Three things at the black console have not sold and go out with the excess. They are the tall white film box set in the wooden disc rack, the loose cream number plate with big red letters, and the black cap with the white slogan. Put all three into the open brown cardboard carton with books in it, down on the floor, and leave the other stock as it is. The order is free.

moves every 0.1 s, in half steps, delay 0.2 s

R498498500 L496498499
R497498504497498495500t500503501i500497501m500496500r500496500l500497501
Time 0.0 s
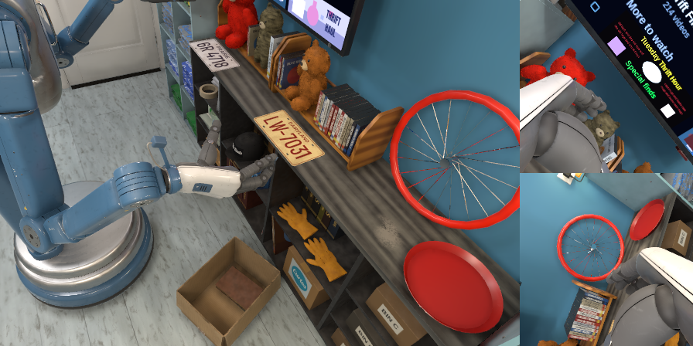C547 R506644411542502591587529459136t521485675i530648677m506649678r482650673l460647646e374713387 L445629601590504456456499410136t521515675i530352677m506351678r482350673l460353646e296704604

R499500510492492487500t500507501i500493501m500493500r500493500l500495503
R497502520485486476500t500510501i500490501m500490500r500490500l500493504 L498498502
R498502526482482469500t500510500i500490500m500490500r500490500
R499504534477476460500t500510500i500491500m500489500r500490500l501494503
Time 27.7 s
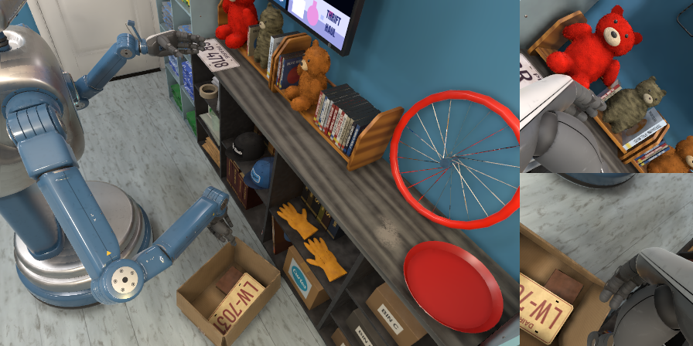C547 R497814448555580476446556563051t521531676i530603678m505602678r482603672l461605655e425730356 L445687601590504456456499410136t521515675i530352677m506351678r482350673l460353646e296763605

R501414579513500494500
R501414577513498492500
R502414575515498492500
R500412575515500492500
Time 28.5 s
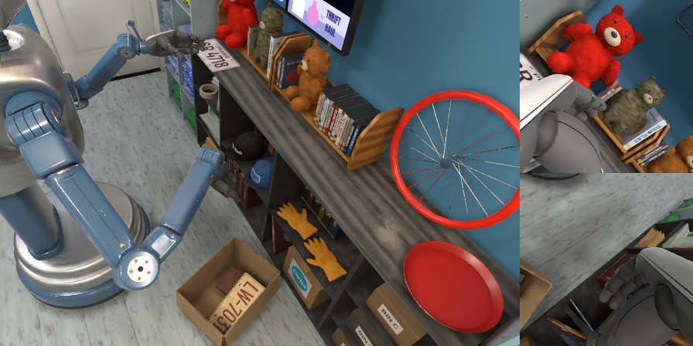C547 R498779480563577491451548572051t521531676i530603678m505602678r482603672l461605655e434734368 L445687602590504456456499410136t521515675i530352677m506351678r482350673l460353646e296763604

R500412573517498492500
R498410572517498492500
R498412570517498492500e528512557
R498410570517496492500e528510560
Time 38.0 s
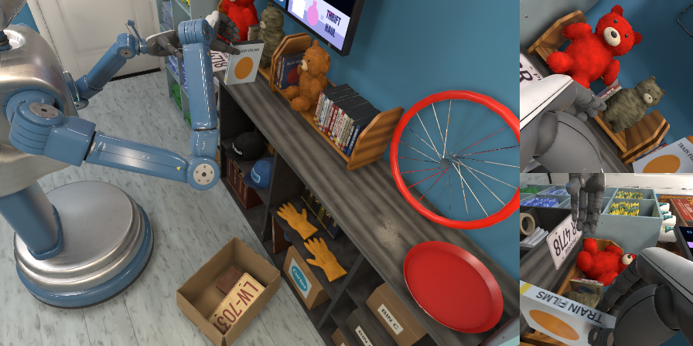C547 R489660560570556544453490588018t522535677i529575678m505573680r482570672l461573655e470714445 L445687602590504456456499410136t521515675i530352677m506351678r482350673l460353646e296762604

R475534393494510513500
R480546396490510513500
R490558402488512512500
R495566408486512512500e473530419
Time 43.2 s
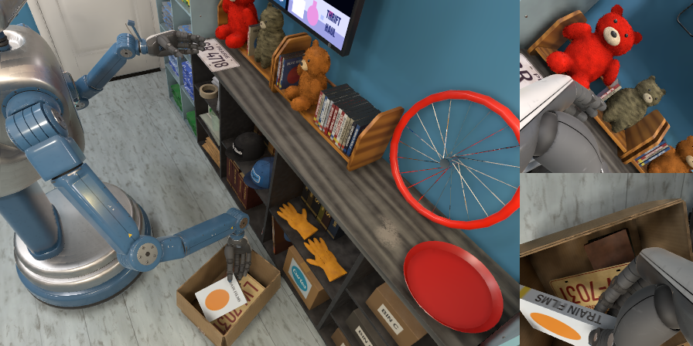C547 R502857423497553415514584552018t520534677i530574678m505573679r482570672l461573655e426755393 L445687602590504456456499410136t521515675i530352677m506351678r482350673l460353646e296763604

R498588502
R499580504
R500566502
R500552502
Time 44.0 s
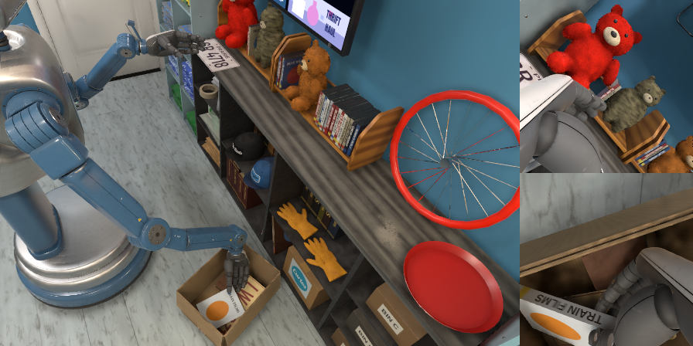C547 R502887423498554416514584553018t520534677i530574678m505573679r482570672l461573655e428761415 L445687602590504456456499410136t521515675i530352677m506351678r482350673l460353646e296763604

hold
hold
Rt500522495i499490496m501488494
Rt500508499i500496499m500496498
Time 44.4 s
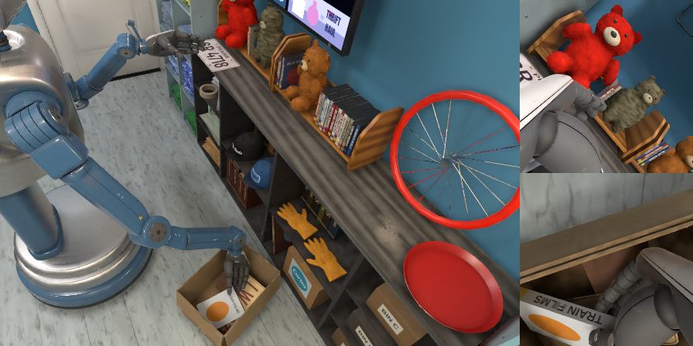C547 R502889423499554416514583553018t520534677i530574678m505574679r482570672l461573655e428761418 L445687602590504456456499410136t521515675i530352677m506351678r482350673l460353646e296763604

Rt500499500i500501500m500501500
Rr500501500l500501500
Ri500501500r500502500l500502500
Rt500500499m500500499r500502500l500502500
Rt500497499i500503499m500503499r500504500l500504500
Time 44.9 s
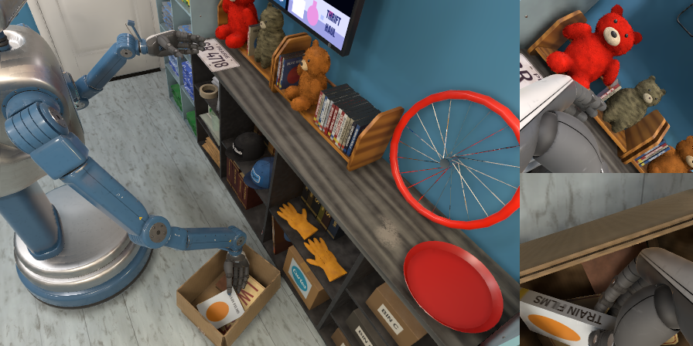C547 R502889423499554416514583553021t520533677i530575678m505575680r482570672l461573655e428761417 L445687602590504456456499410136t521515675i530352677m506351678r482350673l460353646e296763604

Ri500508499m501507498r500509500l500507500
Rt501497500i499518499m501514499r500513500l500514500
Rt501497500i499518500m501516499r500517500l500516500
Rt501499501i500511501m500512499l500510500
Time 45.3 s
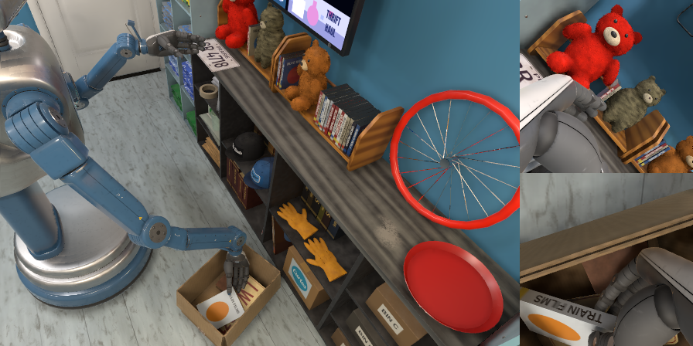C547 R502889423499554416514583554028t520530676i530579677m505579678r482576672l462578655e428761417 L445687602590504456456499410136t521515675i530352677m506351678r482350673l460353646e296763604

Rt501501501m500513500r500511500l499510500
Rt501503500m500512500l499507500
Rt500504500
Rt500504500m499508502
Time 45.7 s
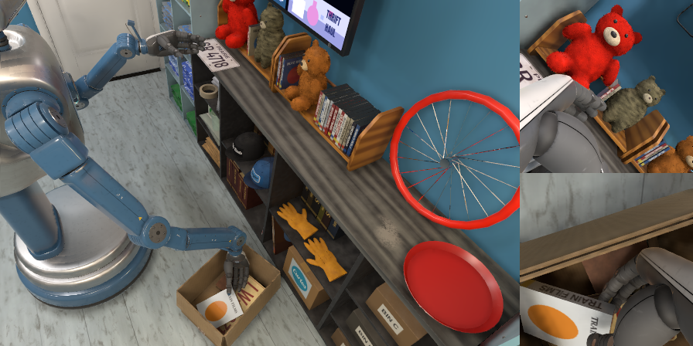C547 R502889423499554416515583554045t521528677i530596678m506594676r482593672l461594655e428761417 L445687602590504456456499410136t521515675i530352677m506351678r482350673l460353646e296763604

hold
Rt500503500m499505502
R499498504500500500500t500500499i499502500m500507502r500503500l500503500
R499486520504500501500
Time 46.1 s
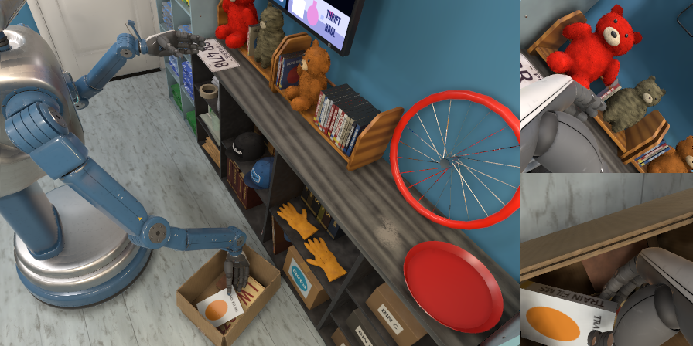C547 R502888423499554416515583554044t521533677i530597678m506599677r482597672l461599655e428761417 L445687602590504456456499410136t521515675i530352677m506351678r482350673l460353646e296763604

R501472538510500499500t500499500i500502499
R501454549514500500500m500503500
R502440545514502500500
R500416526508502501500t500501500m500496499
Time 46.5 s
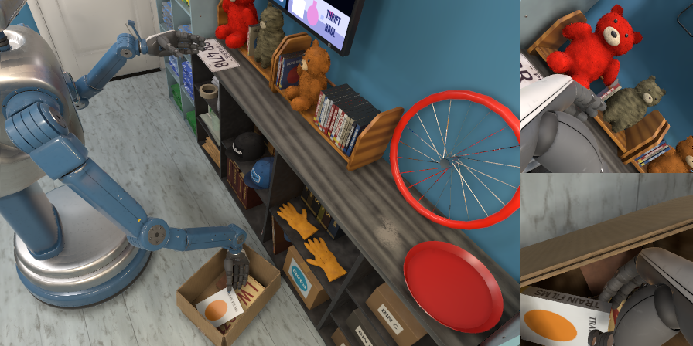C547 R502887425499556417515582555047t521533676i529599678m506603678r482599672l461602655e427762414 L445687602590504456456499410136t521515675i530352677m506351678r482350673l460353646e296763604

R500398512i500500501m500494500
R502386500m500495500
R502384500500502502500
R499384504498498502500
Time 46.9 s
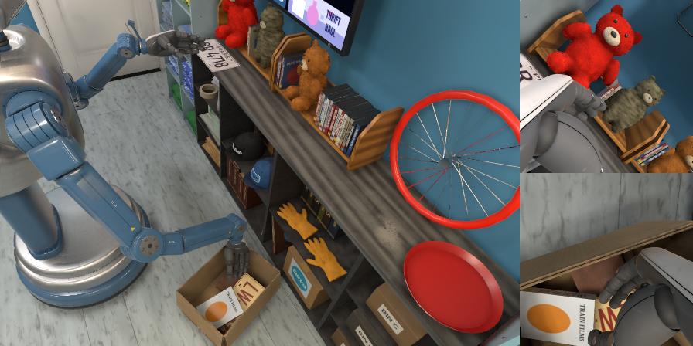C547 R502874433500563422515577562047t521533677i530600677m506603678r482600672l461602655e424760402 L445687602590504456456499410136t521515675i530352677m506351678r482350673l460353646e296763604

R498390512496494501500
R494410529495482503500
R491436547495472503500
R490458559496464501500
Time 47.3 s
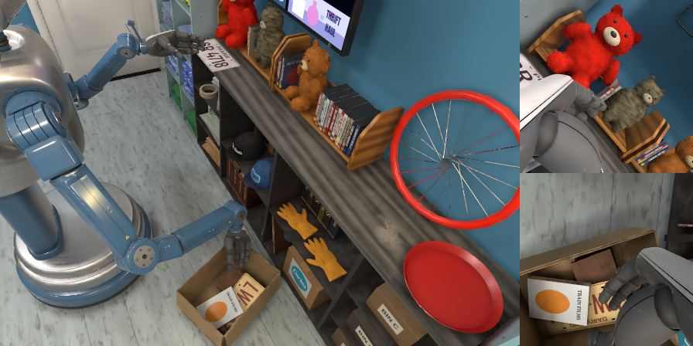C547 R502848435503564423514576563045t521534676i530600678m506600678r482600672l461602655e424755390 L445687602590504456456499410136t521515675i530352677m506351678r482350673l460353646e296763604

R489472563496464499500
R487478563496462499500
R487480565498462500500
R487480565498462500500
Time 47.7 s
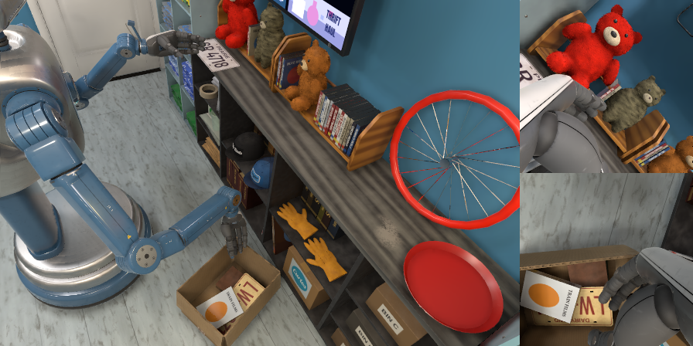C547 R502839444519562424501577564045t521534676i530599678m506600678r482600672l461602655e427754390 L445687602590504456456499410136t521515675i530352677m506351678r482350673l460353646e296763604

R487480565498462500500
R487480567498462500500
R488478569498462500500
R486480571498462500500
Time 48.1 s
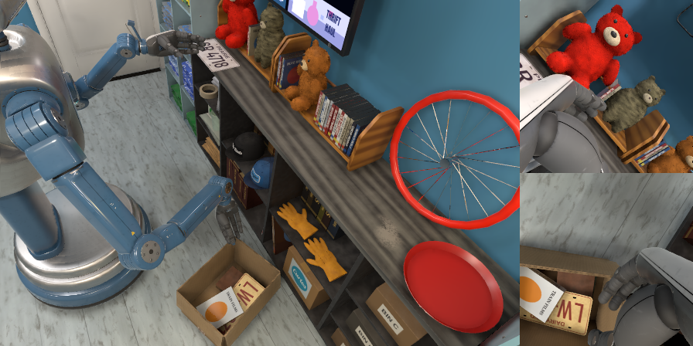C547 R500835459542560432482579559045t521534676i530599678m506600678r482600672l461602655e429754393 L445687602590504456456499410136t521515675i530352677m506351678r482350673l460353646e296763604

R486480573498462500500
R485480575498462500500
R485478577498462500500
R485478579498462500500
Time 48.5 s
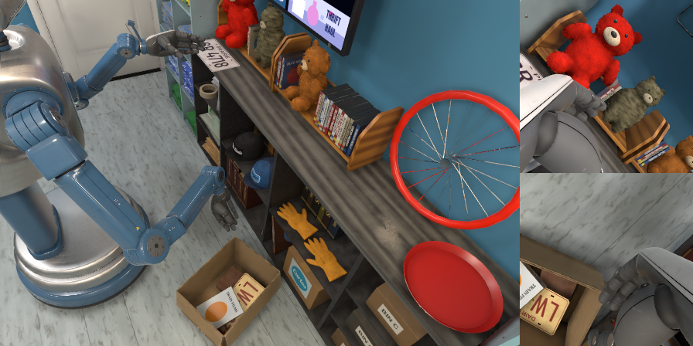C547 R498831472557559443469580552045t521534676i530599678m506600678r482600672l461602655e431754397 L445687602590504456456499410136t521515675i530352677m506351678r482350673l460353646e296763604

R483478580496462499500
R483476580496462499500
R482476582498462500500
R482474584498462500500
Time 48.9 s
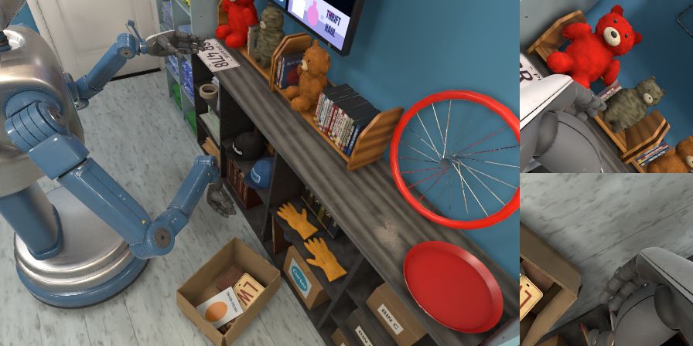C547 R495827491572557462456581538045t521534676i530599678m506600678r482600672l461602655e435754404 L445687602590504456456499410136t521515675i530352677m506351678r482350673l460353646e296763604

R478474586498462500500
R478472586498462498500
R476472585498462498500
R474472587498460498500
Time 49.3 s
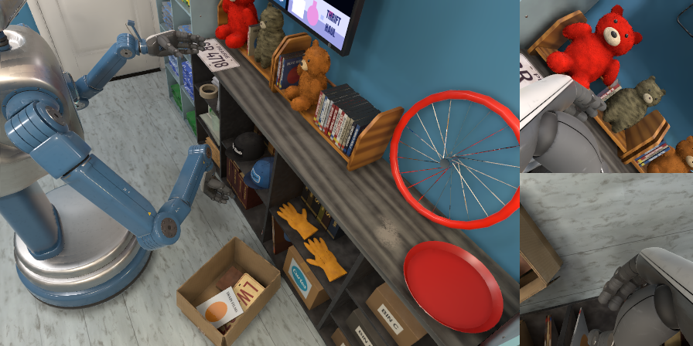C547 R492822510581556481448583522045t521534676i530599678m506600678r482600672l461602655e438753413 L445687602590504456456499410136t521515675i530352677m506351678r482350673l460353646e296763604

R474470587499460496500e511498548
R472470587499462496500
R472468587499462496500
R470466587497462495500
